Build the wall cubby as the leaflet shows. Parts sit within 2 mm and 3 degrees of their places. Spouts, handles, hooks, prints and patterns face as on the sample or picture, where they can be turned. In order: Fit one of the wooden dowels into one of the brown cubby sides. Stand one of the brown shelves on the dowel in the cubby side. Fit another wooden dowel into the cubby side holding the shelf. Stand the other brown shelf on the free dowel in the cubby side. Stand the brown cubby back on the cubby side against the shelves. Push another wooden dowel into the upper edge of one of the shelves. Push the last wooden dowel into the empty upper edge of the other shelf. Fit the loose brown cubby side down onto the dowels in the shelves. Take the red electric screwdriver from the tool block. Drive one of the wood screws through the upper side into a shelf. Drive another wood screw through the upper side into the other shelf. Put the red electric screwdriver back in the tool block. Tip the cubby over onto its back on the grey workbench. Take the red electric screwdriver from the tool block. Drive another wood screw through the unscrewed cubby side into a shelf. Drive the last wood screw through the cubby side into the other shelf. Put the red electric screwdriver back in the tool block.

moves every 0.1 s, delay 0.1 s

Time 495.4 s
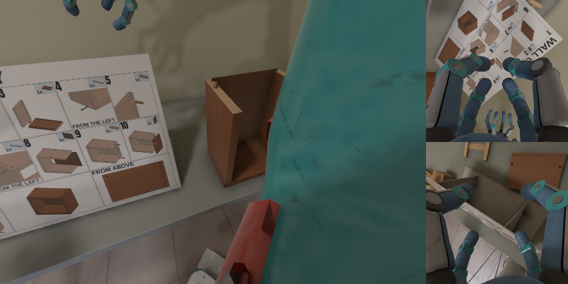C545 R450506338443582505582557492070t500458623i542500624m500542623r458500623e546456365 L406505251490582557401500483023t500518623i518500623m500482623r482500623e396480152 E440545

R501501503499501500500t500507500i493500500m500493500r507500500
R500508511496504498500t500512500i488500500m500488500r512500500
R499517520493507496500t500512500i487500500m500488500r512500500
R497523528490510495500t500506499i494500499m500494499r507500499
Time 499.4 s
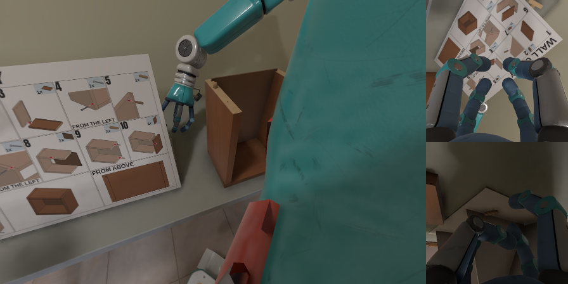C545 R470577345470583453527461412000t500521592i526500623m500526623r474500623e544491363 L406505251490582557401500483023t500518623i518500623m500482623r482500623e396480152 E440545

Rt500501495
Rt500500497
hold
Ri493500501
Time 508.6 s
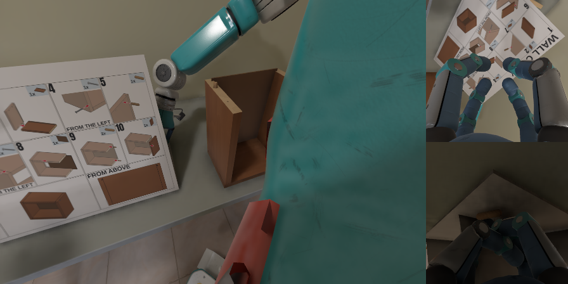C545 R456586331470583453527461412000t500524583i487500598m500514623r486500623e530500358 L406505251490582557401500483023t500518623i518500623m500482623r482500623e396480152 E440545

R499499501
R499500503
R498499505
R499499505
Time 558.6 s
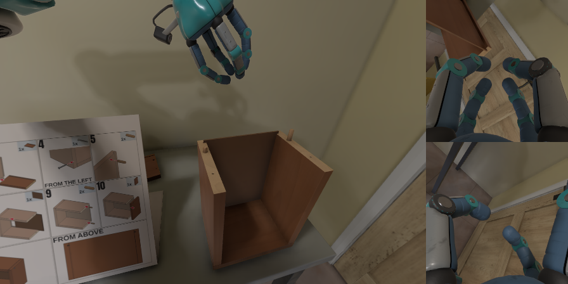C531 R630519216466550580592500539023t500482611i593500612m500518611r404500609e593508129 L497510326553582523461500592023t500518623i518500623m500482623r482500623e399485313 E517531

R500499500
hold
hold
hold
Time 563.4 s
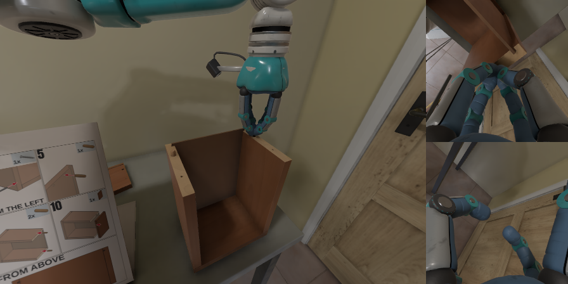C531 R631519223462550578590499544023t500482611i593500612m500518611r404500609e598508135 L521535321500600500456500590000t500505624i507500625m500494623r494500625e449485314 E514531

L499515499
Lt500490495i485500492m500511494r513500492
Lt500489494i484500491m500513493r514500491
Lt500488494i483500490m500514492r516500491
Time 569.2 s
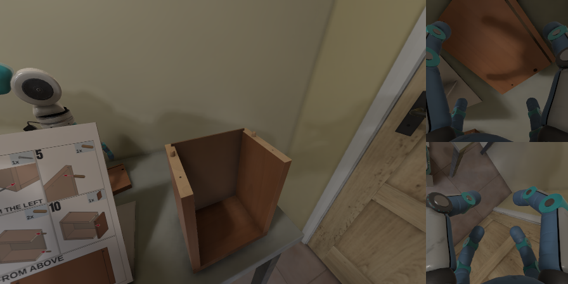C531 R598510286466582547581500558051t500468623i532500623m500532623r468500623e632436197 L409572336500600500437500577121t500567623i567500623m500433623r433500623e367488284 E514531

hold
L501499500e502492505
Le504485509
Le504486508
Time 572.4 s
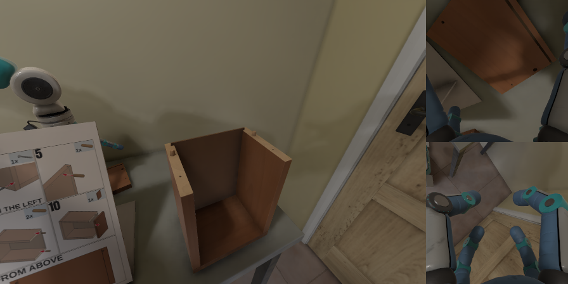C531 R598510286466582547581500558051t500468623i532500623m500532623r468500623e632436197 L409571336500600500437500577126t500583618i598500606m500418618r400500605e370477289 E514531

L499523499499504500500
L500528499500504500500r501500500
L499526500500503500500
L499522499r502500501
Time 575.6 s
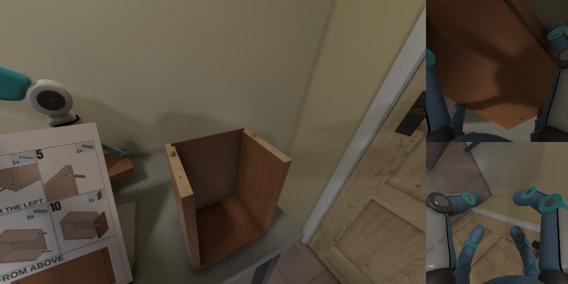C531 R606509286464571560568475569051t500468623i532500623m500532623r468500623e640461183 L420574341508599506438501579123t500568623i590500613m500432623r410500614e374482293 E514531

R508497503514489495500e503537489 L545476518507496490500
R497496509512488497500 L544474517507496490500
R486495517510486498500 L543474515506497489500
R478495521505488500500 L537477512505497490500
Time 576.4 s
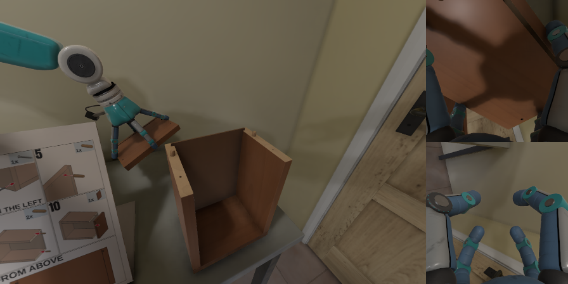C531 R592506301445560559544461581051t500468623i532500623m500532623r468500623e643483201 L454554353534591523431507572123t500568623i590500613m500432623r410500614e381481300 E514531

R457496532502494503500 L538465508504497488500
R460497534506497502500 L538463507504497487500
R465500533511500501500 L537461505504496487500
R470502531515503500500 L536459503503496486500
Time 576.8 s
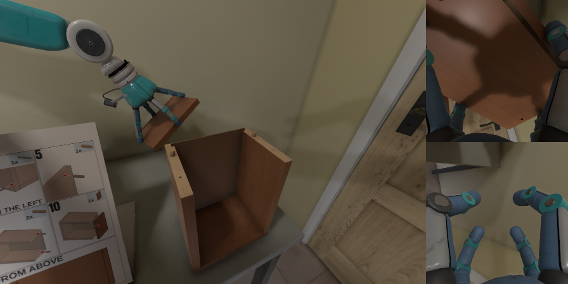C531 R575505315440553560541456580051t500468623i532500623m500532623r468500623e639493221 L471539357549582530430516569123t500568623i590500613m500432623r410500614e385479302 E514531

R477504527517505500500 L534458502503497486500e508493506
R483504523517507500500 L532457501503497486500
R486505521517507499500 L531455500502497485500
R486504520518507499500 L529455498501497485500
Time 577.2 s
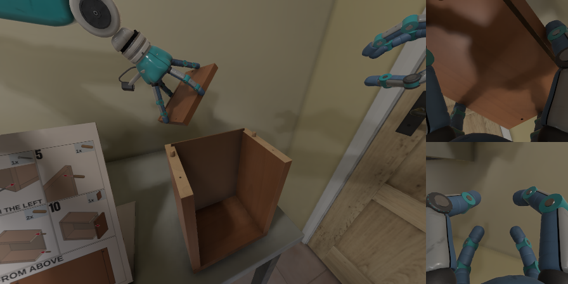C531 R568507326446539574546440565051t500468623i532500623m500532623r468500623e633504227 L484523358562570535431527567123t500568623i590500613m500432623r410500614e388477305 E514531

R484504521517508500500 L527454497502497485500
R481503522516508501500 L524456497502498486500
R473499522515508503500 L519463497501498488500
R463494521512508507500 L514473498500499491500
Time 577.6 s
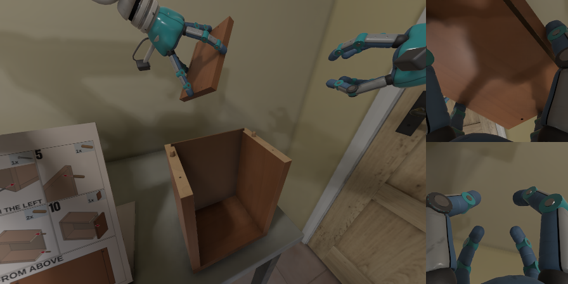C531 R560509336454518587553427543051t500468623i532500623m500532623r468500623e618523233 L496504357574555539435540565123t500568623i591500613m500432623r410500614e391476306 E514531

R456488516504505511500 L507485498500500495500
R454483508497502514500 L501494499
R457480502493499514500
R461480497490498514500
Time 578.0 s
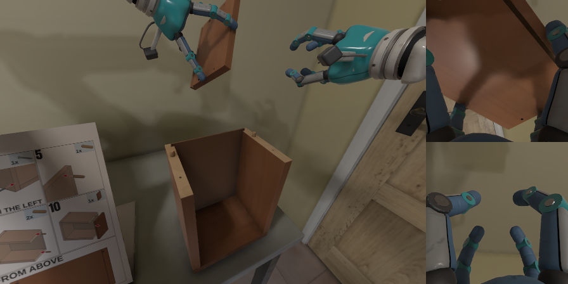C531 R542504342457508590567436537051t500468623i532500623m500532623r468500623e596534242 L499499357577551540437544564123t500568623i591500613m500432623r410500614e392476307 E514531

R464480495488497514500
R465481495488496514500e474496520
R466481496489496514500e475495519
R468483496489497513500e474495516
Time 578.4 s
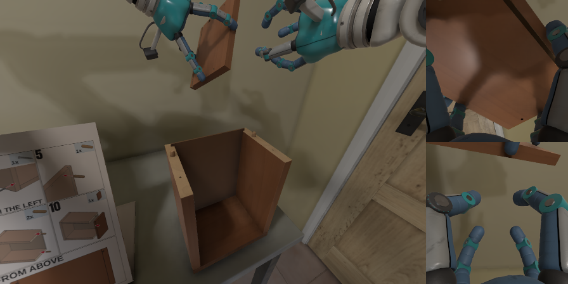C531 R524495341450514585577462551051t500468623i532500623m500532623r468500623e584533251 L499499357576551540437544564123t500568623i591500613m500432623r410500614e392476307 E514531

R474485496491498510500
R481489496494498507500
R490493497497499504500 L500498498
hold
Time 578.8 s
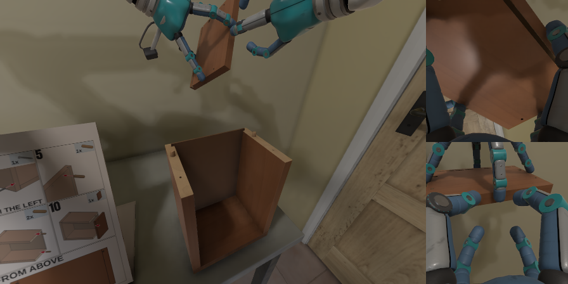C531 R516491340446516583579477556051t500468623i532500623m500532623r468500623e576532255 L499499357576551540437544564123t500568623i591500613m500432623r410500614e392476307 E514531

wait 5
R500498498
hold
hold
hold
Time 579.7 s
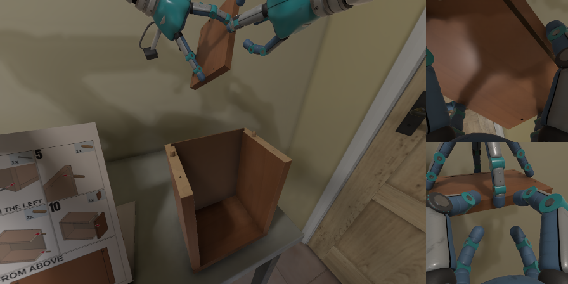C531 R516491340446516583579477556051t500468623i532500623m500532623r468500623e576532255 L499499357576551540437544564123t500568623i591500613m500432623r410500614e392476307 E514531

R494499507
R489499516
R487500519500500499500
R488501518
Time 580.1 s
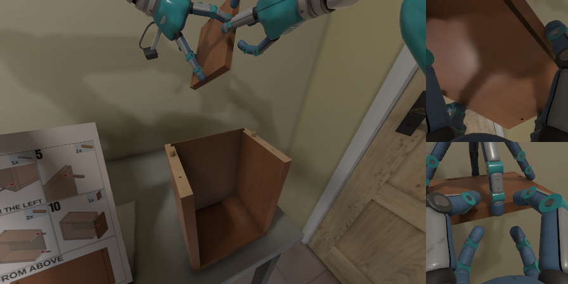C531 R512491346446517583579476556051t500468623i532500623m500532623r468500623e574529258 L499499357576551540437544564123t500568623i591500613m500432623r410500614e392476307 E514531

R489501515
R489502514
R490501513 L499497498
R491501512
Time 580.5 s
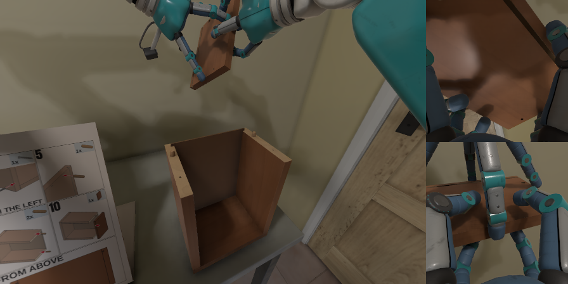C531 R508492353446517583579476556051t500468623i532500623m500532623r468500623e570526261 L499499357576551540437544564123t500568623i591500613m500432623r410500614e392476307 E514531

R495500507
R498499501
hold
hold
Rt500505500i495500500m500494500r506500500
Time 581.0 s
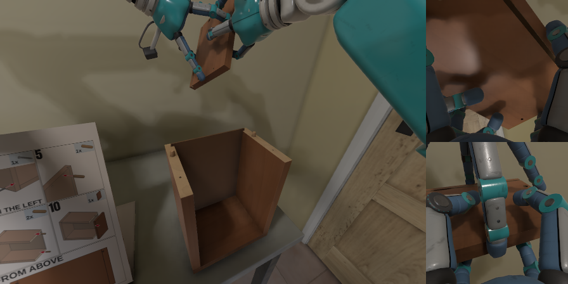C531 R506493355446517583579476556051t500468623i532500623m500532623r468500623e568525262 L499499357576551540437544564123t500568623i591500613m500432623r410500614e392476307 E514531

hold
Rt500505500i495500500
Rt500505500i495500500m500494500r506500500
Rt500505500i495500500m500494500r506500500
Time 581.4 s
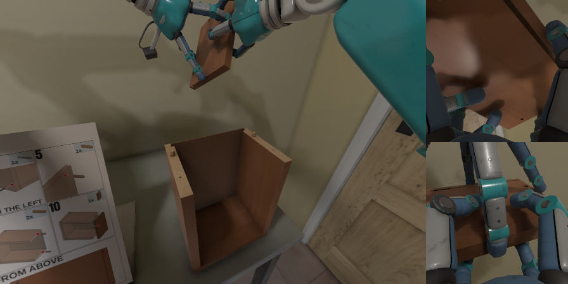C531 R506493355446517583579476556039t500474623i527500623m500526623r474500623e568525262 L499499357576551540437544564123t500568623i591500613m500432623r410500614e392476307 E514531

Rt500505500i495500500m500494500r506500500
Rt500505500i495500500m500494500r506500500
Rt500505500i495500500m500494500r506500500
Rt500505500i494500500m500494500r506500500
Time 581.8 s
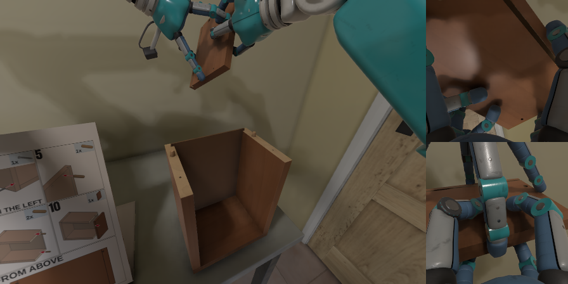C531 R506493355446517583579476556027t500480623i521500623m500520624r480500624e568525262 L498499357576551540437544564123t500568623i591500613m500432623r410500614e391476307 E514531

Rt500505500i494500500m500496499r501500499 Lt500464501m500555496
Rt500499500i497500500m500499499
Rt500511495i485500492m500482491r519500491
Rt500521488i472500481m500469480r533500480
Rt500528481i463500470m500461469r540500469
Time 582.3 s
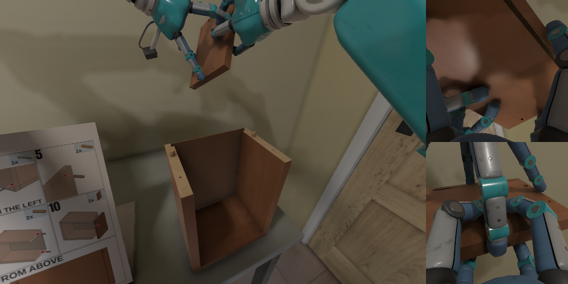C531 R506493355446517583579476556021t500482623i517500623m500517623r483500623e568525262 L499499357577551540437544564123t500569623i591500613m500432623r410500614e391476307 E514531

Ri465500472m500463470r537500470
Rt500520487i471500479m500469478r532500478
Rt500518490i474500483m500472482r529500482
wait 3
Lt500486504i505500495m500529504r495500495
L500498499500499500500t500512496i510500491m500487495r490500491
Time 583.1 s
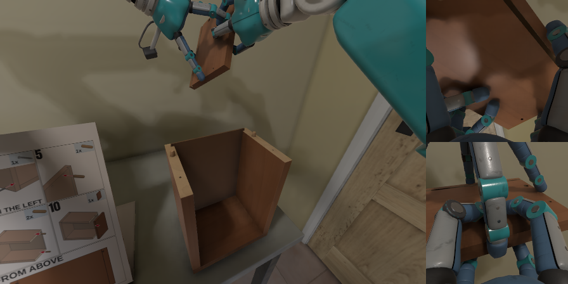C531 R506493355446517583579476556019t500484623i517500623m500516623r484500623e568525262 L499499357577551540437544564124t500569623i591500613m500432623r409500613e391476307 E514531

Lt500513495i512500488m500484493r487500487
Rt500521487i470500479m500469478r532500478 Lt500514493i507500493m500484493r494500494
Rt500518489i474500483m500472482r529500482 L500500499t500511494i500500499m500488494r499500499
Lt500505497m500495498r501500501
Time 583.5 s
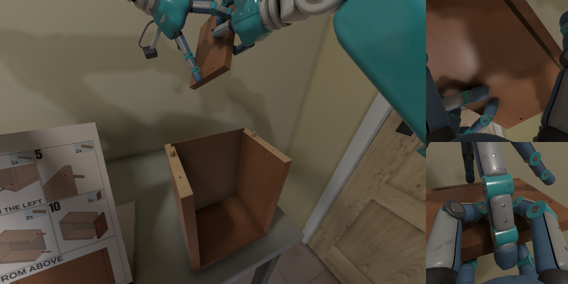C531 R506493355446517583579476556019t500484622i517500623m500516623r484500623e568525262 L499499357576551540437544564126t500584617i599500606m500416617r402500606e392476307 E514531

Lt500500501i502500498m500500501r499500499
hold
Lt500497502m500503502r498500498
Li502500498
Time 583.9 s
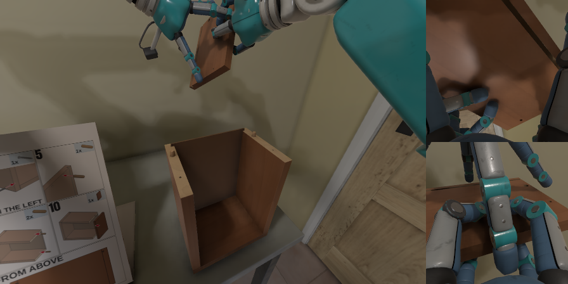C531 R506493355446517583579476556019t500484622i517500623m500516623r484500623e568525262 L499499357576551540437544564126t500584618i599500606m500416617r402500607e392476307 E514531

hold
hold
L492493494
L485488490
L480485488
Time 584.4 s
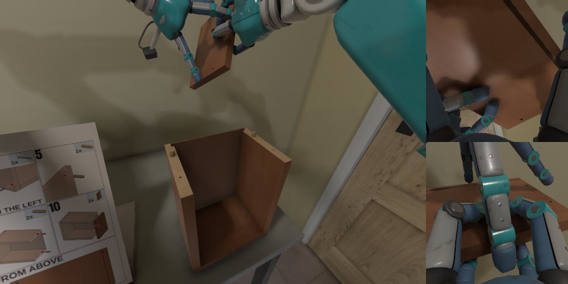C531 R506493355446517583579476556019t500484622i517500623m500516623r484500623e568525262 L496498356576551540437544564126t500583618i600500605m500417618r400500605e388474305 E514531

L479485488
L482486490
L486489491
L492493494
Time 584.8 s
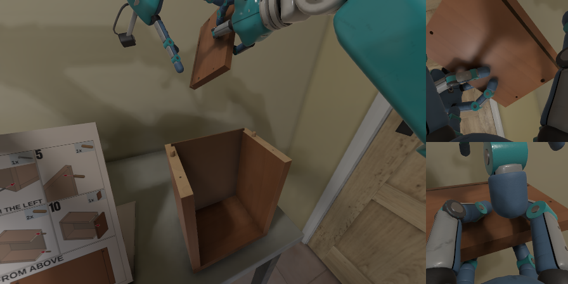C531 R506493355446517583579476556019t500484622i517500623m500516623r484500623e568525262 L489492352576551540437544564126t500583618i600500605m500417618r400500605e381470300 E514531

hold
hold
hold
Li499500501r501500501
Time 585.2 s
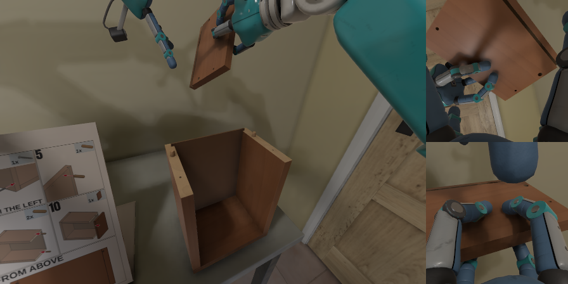C531 R506493355446517583579476556019t500484622i517500623m500516623r484500623e568525262 L487491351576551540437544564126t500583618i600500605m500417618r400500605e381470300 E514531

Lt500497502i493500507m500503502r507500507
Lt500494504i483500513m500507504r517500513
Lt500491505i477500516m500509505r523500516
Li479500512m500508504r521500512
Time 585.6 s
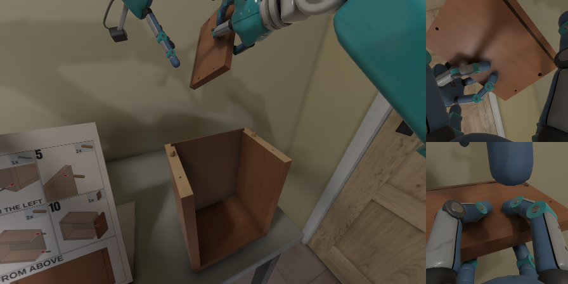C531 R506493355446517583579476556019t500484622i517500623m500516623r484500623e568525262 L487491351576551540437544564126t500576622i583500618m500423622r417500618e381470300 E514531

Li486500507
Li493500503r507500503
Lt500499500
hold
R503500496502499498500 Lt500495500i494500500m500506500r506500500
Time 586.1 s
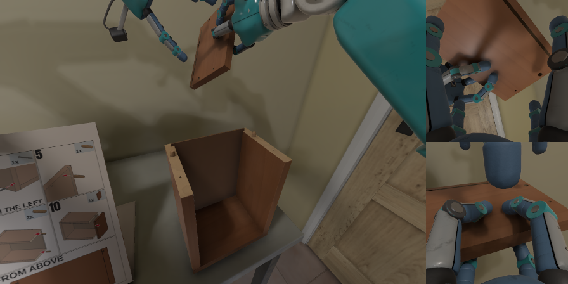C531 R506493355446517583579476556019t500484622i517500623m500516623r484500623e568525262 L487491351576551540437544564126t500573623i573500623m500427623r427500623e381470300 E514531

R509502492505499495500 Lt500495500
R516505487508499491500m499472482 Li495500500r505500500
R521507483510498488500m499472482 Lt500497500i495500500m500504500r504500500
R523509481512497487500t500520488i472500481m499471480r530500480 Lt500497500i495500500m500504500r505500500
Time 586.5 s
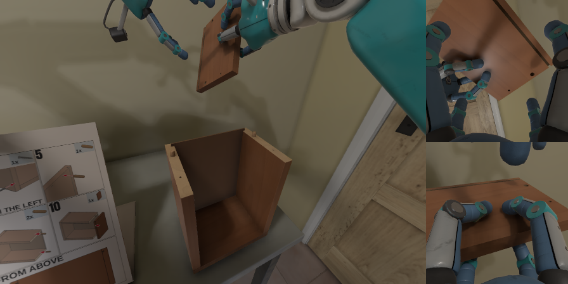C531 R511495351447515583575464555019t500484622i517500623m500516623r484500623e577528259 L487491351576551540437544564121t500568623i567500623m500433623r433500623e381470300 E514531

R523509481513497487500t500522485i469500477m499468476r533500476 Lt500497500i495500500m500504500r505500500
R522510481512498487500t500521486i470500479m499469478r532500478 Lt500497500i496500500m500504500r504500500
R520510481512498486500t500518489i473500483m499472482r529500482 Lt500497500i495500500m500504500r504500500
R517509481512497486500m499472482 L500500497500502502500t500497500i495500500m500504500r505500500
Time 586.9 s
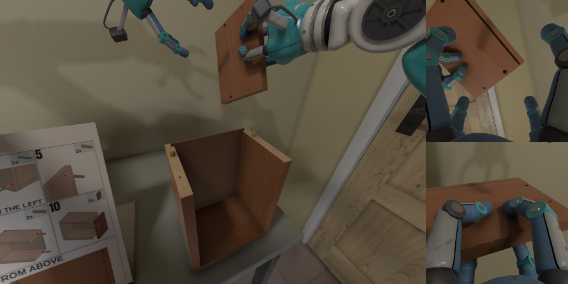C531 R521500343446511584563440549019t500484622i517500622m500516623r484500623e590531250 L487491351576551540437544564112t500564624i561500623m500438624r439500623e381470300 E514531

R515509481512497486500m499472482r528500482 L502502493501504506500t500497500i495500500m500504500
R513509481512498486500m499472482 L504504489501506510500t500497500i495500500m500504500r505500500
R510509481513498486500m498472482 L505506485501508514500t500496500i495500500m500504500r505500500e511488507
R507509481513497487500m498472482 L506507483501509516500i495500500m500504500r505500500
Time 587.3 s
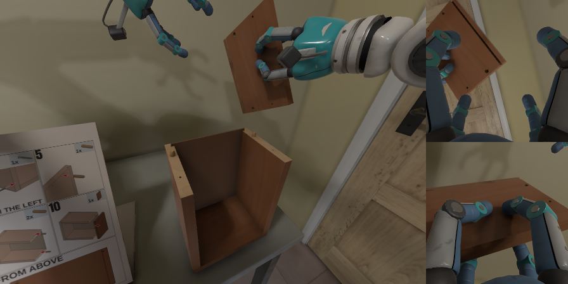C531 R527505335445508583546420538019t500484622i517500623m500516623r484500623e601532242 L488493348573559535437537569104t500560624i555500623m500443623r444500623e383467301 E514531

R505510481512497487500m498472482 L507507483501509516500t500496500i495500500m500504500r505500500
R504509482512498486500m498472482 L507508483500509516500t500496500i495500500m500504500r505500500
R502509482512498486500m498472482 L506508484500509516500t500496500i495500500m500504500r505500500
R500509481512497486500m498472482 L506508483500509516500t500496500i495500500m500504500r505500500
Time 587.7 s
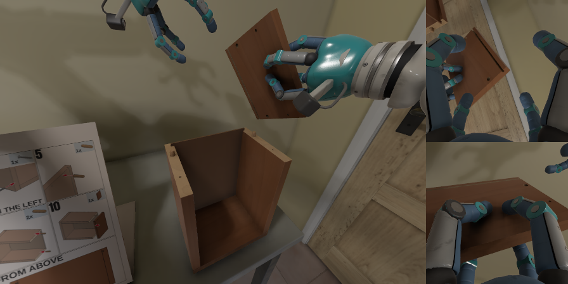C531 R529510328443505582527407523019t500484622i517500623m500516623r484500623e608532235 L491498341561575527440521578095t500555624i550500623m500447623r450500623e390463306 E514531

R499509481512497486500i473500482m498472482 L507507483501510516500t500496500i495500500m500504500r505500500
R497509481513497486500m498472482 L507507483501510516500t500496500i495500500m500505500r505500500
R495510482513498487500m498472482 L507508483501509516500t500496500i495500500r505500500
R493510482512498487500m498472482 L507508483501509516500t500496500i495500500m500505500r505500500
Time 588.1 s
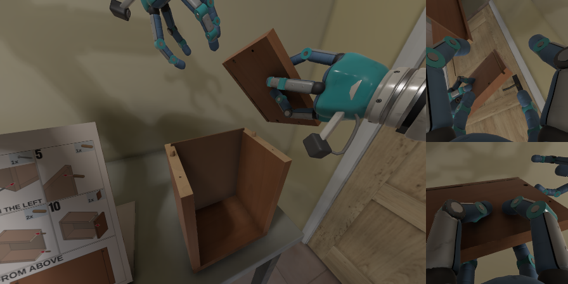C531 R528515319440501580503400504019t500484622i517500622m500516623r484500623e611533229 L494503333542589519450505587084t500550624i544500623m500452623r456500623e400460310 E514531

R491509482512498486500m498472482 L507508483501509516500t500496500i495500500m500505500r505500500
R490509482512497486500m498472482 L507508483501509516500t500496500i495500500m500505500r505500500
R487509481512497486500m498472482 L507508483500509516500t500496500i495500500m500505500r505500500
R484509481513498486500m498472482 L507508483500509516500t500496500i495500500m500505500r505500500
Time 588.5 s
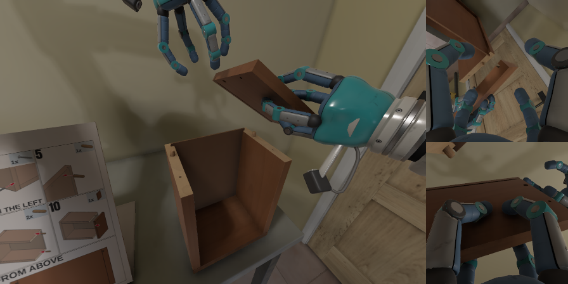C531 R524519312438500578485402488019t500484622i517500622m500516623r484500623e611534225 L496506327525595516462494592076t500546624i539500623m500457623r460500623e412457314 E514531

R481509482513498486500m498472482e495505496 L507508482501509516500t500495500i495500500m500505500r505500500
R479509482512497486500m498472482e494504499 L507508482501510516500t500495500i495500500m500505500r505500500
R478509482512497486500m498472482e491507498 L507509483501510516500t500495500i495500500m500505500r505500500
R476509482512498486500m498472482e489508498 L507509483501509515500t500494500i495500500m500505500r505500500
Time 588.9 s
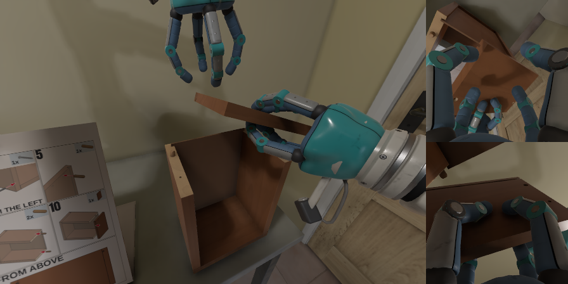C531 R516524305435500576465411470019t500484622i517500622m500516623r484500623e608537223 L498511319503599515478486597065t500540624i533500623m500462623r466500623e426455315 E514531

R475508482512498487500m498472482e489507500 L507508483501509515500t500494500i495500500m500505500r505500500
R478507484511497489500m498472482e490506501 L506507485500508514500t500494500i495500500m500506500r505500500
R484506488508498491500m498472482e493505501 L504506488500506511500t500494500i495500500m500506500r505500500
R490503492505499494500t500519488i472500480m498471480r530500480e495503501 L502503493501503506500t500494500i495500500m500506500r505500500
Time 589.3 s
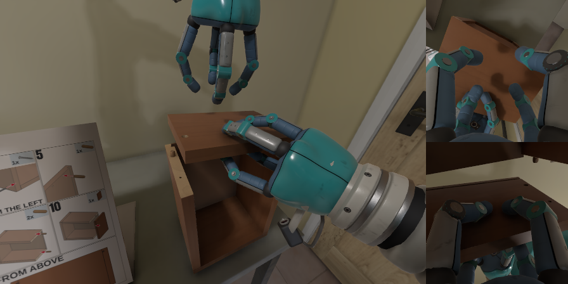C531 R506529297432500574451426454019t500484622i517500622m500516623r484500623e603540223 L501515313483597517495482598050t500532624i527500623m500469623r472500623e439454315 E514531

Rm498471480 L501500496t500494500i495500500m500506500r505500500
Rt500522486i469500477m498468477r533500477 L500498498500501501500t500494500i495500500m500506500r505500500
Rt500524484i466500474m498465473r536500473 Lt500494500i495500500m500506500r505500500
Rt500525483i465500472m498464471r537500471 Lt500494500i495500500m500506500r505500500
